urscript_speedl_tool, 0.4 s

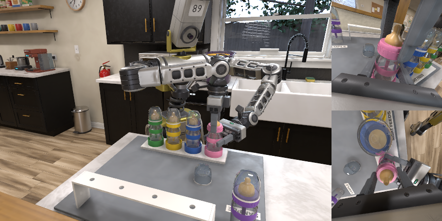R 174 315 726, 0 100 0, 37 0 93, 55. L 168 371 721, -81 18 -56, -57 0 82, 55. Base. Camera 450, -1 33 94, 100 2 0

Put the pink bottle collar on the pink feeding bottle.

speedl(in_tool([0.000, 0.000, 0.000, 0.00, 0.00, 1.47]), a=5) # right
rq_move(147) # right
speedl(in_tool([0.000, 0.000, 0.000, 0.00, 0.00, 0.00]), a=5) # left
rq_move(142) # left
set_base([0.000, 0.000, 0.000])
